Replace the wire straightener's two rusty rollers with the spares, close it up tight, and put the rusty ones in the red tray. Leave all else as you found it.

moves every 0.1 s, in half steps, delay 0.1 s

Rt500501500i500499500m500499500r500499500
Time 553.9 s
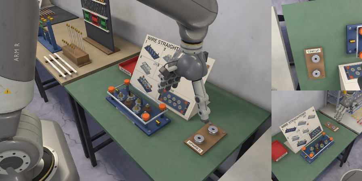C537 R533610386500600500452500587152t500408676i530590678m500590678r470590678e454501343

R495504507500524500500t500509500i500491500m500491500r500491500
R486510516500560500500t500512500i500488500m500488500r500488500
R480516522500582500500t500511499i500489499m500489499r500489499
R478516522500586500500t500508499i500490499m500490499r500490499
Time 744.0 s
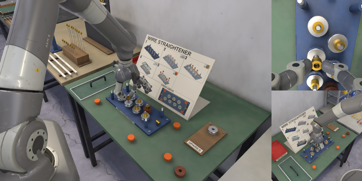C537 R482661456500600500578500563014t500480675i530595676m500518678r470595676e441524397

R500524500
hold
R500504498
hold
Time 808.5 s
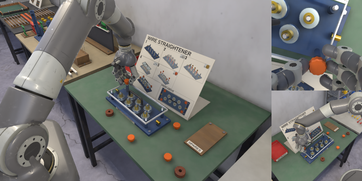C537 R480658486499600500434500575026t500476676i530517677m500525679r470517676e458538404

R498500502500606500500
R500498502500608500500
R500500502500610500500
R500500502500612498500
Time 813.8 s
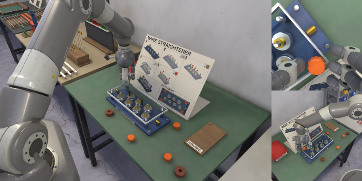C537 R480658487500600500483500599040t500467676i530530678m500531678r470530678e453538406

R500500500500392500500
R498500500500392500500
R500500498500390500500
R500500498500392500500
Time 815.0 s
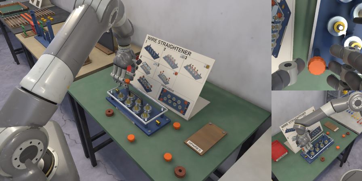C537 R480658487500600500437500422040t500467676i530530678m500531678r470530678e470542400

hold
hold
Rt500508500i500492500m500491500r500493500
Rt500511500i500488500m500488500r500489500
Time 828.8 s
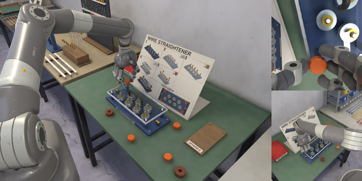C537 R480658487500600500410500455027t500476675i530513676m500526679r470513676e415557420

R500500498t500497500i500504500m500503500r500504500
Rt500496499i500505500m500504499r500505500
Rt500488500i500517502m500510500r500517502
Ri500517502m500506499r500517502
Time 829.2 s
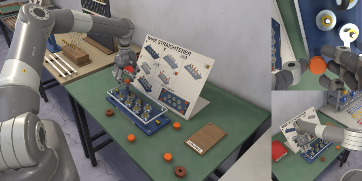C537 R480658487500600500410500456034t500472675i530517676m500530679r470517676e414557420

Rt500493501i500514502r500514502
Ri500507501r500508501
R500496500
R500480498500498500500i500502500e492500499
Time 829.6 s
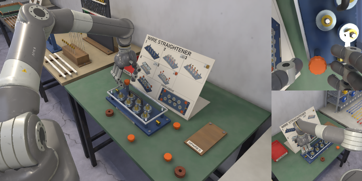C537 R480658487500600500410500456048t500463676i530533678m500535678r470533678e414557420

R499460494500494500500e485494495
R501446470500470500500e486460481
R506444437498444500500
R508460405498440500500
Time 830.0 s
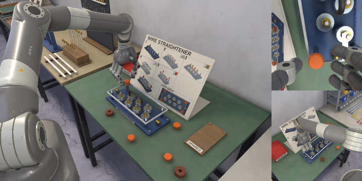C537 R480649483500600500419500442048t500463676i530534678m500535678r470534678e412548416

R508480385500444500500
R508494377500446500500
R507498375498444500500
R509500374496444500500
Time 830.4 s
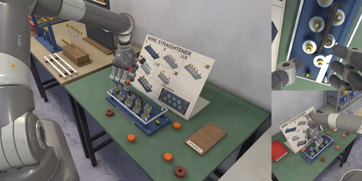C537 R482645458500600501451501413048t500463676i530534678m500535678r470534678e412529403

R509500374498444500500
R509500372498442500500
R509502372498442500500
R510514376498438500500
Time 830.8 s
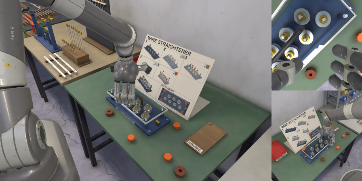C537 R484645430500600501493501400048t500463676i530534678m500535678r470534678e419514387

R508528383498434500500e554458440
R507554407498434500500e557482470
R505578433498434498500e561508506
R504580461498446498500
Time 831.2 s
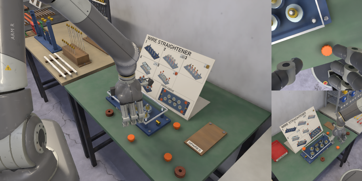C537 R486655407499600501542501409048t500463676i530534678m500535678r470534678e432510381

R500564484498464500500
R499542492500480500500
R500524498
R500510500
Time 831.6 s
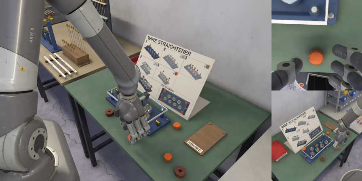C537 R486667403500600500563500422048t500463676i530534678m500535678r470534678e439514385

hold
hold
R498514502t500502500i500499500m500499500r500498500
R498528502r500499500
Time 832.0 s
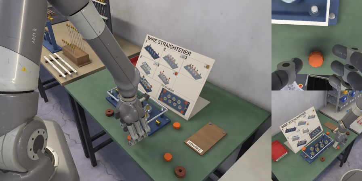C537 R486668404500600500563500422048t500463676i530534678m500535678r470534678e440514386

R500530502t500507499i500497500m500497500r500497500
R500524500t500502500i500500501m500499500r500499500
R500512498t500507498i500497499m500497499r500496499
R500504500t500500501i500498500m500497500r500498500
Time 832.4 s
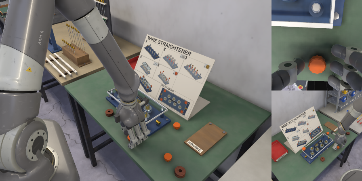C537 R486674404500600500563500422042t500467676i530533678m500533678r470532678e443517389

Rt500504499m500498500
Rt500498501
Rt500504500i500497500m500497500r500496500
Rt500510500i500489500m500489500r500488500
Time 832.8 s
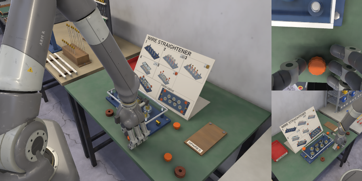C537 R486674404500600500563500422038t500469676i530531678m500531678r470530678e443517389

Rt500510500i500488500
Rt500505500i500494500m500491500r500495500
Rt500499500i500495500m500501500r500497500
Rt500505498i500500499m500497498r500499499
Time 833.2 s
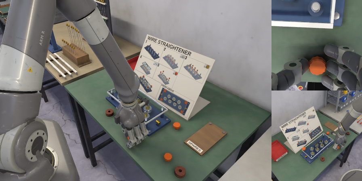C537 R486674404500600500563500422028t500474676i530521678m500526679r470520678e443517389

Rt500510497i500498499m500495498r500497499
Rt500513495i500497498m500492498r500495498
R500496500t500511496i500497499
R500476500m500489497
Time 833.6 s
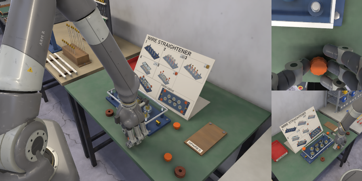C537 R486674404500600500563500422026t500478675i530518676m500528679r470516676e443517389

R500456500500494500500t500508498
R500448500500470500500m500487496
R498448504498442500500i500499500
R497454512498418500500
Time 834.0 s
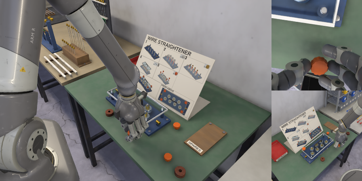C537 R486663404500600500579500439026t500478675i530517676m500528679r470515676e439511381

R492460521500402500500
R489466529500394500500
R486470540500394500500
R481474550498396502500
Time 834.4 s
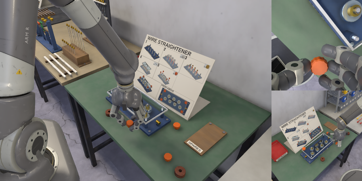C537 R484656411500600500599500512026t500478675i530516676m500528679r470515676e439506373

R478478559498396502500
R478484563500396500500
R476490565500396500500e505506514
R474492565500396502500e508510517
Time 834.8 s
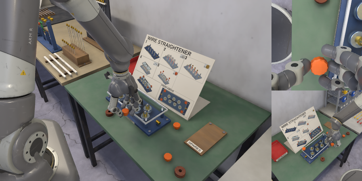C537 R479652424500600500560500580026t500478675i530516676m500528679r470515676e441507374

R476492565500396502500
R478490563502396500500
R476490561502394500500
R476492561500394502500
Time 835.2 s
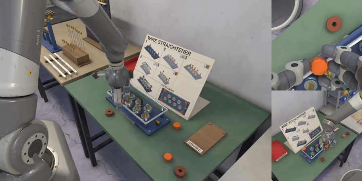C537 R473650438500600500483500599026t500478675i530516676m500528679r470515676e444509377

R478492563500396502500
R478492563500396500500
R476492563502396500500
R473492567502396502500e517522526
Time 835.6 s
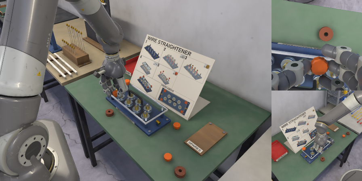C537 R468648452500600500417500556026t500478675i530516676m500528679r470515676e449513381

R475494569502398500500
R474500565502398500500
R480506556500396500500
R486514544500394500500
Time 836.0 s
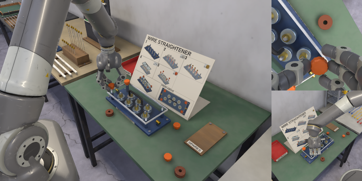C537 R463648466500600499402500480026t500478675i530516676m500528679r470515676e454520388

R487522533502396500500m500486496r500499500
R492526519502408502500
R495526509502424502500
R498522502502456500500
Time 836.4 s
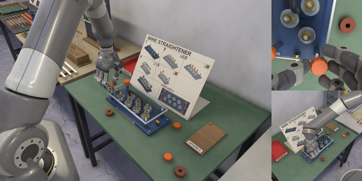C537 R461653471499600500438499421026t500478675i530516676m500528679r470514676e460526392

R500516500
hold
R500502498500500500500
hold
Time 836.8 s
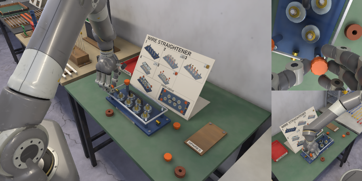C537 R461655471500600500444500417026t500478675i530516676m500528679r470514676e461527392

R500500500
hold
R502502500
R502506500
R500508500
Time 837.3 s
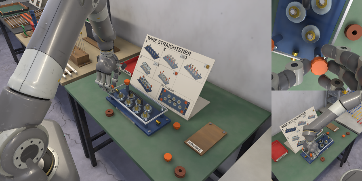C537 R461656471500600500444500417026t500478675i530516676m500528679r470514676e461527393

R500508500
hold
hold
hold
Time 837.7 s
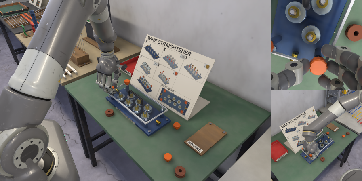C537 R461657471500600500444500417026t500477676i530516676m500526678r470514676e462528393

R500502498500504500500
R500502498500510500500
R500502498500528500500
R500502498500550500500
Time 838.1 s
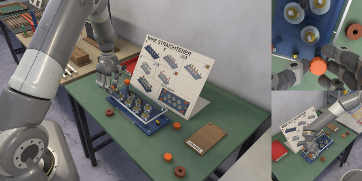C537 R461657471500600500435500424026t500477676i530516676m500526678r470514676e461527393

R500502498500576500500e469492509
R498504498500598500500
R498502498500610498500
R498502498500612498500
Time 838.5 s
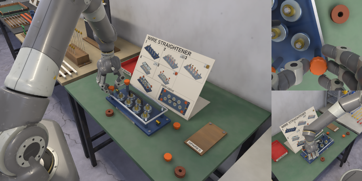C537 R461657471500600500402500482026t500477676i530516676m500526678r470514676e454526395

R498502498500612500500
R498502498500614500500
R498502500500614500500
R496502500500614500500
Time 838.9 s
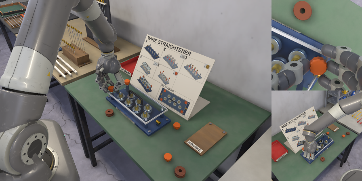C537 R461657471499600500422500563026t500477676i530516676m500526678r470514676e447524396

R496502500500614500500
R498502502500614500500e453502515
R498502502498614498500
R498502502498612498500
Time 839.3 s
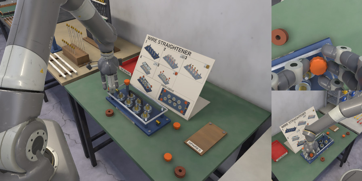C537 R460657470500600500498500600026t500477676i530516676m500526678r470514676e437524399

R498502502500612500500
R498502502500614500500
R500502504500614500500
R500502504500614498500
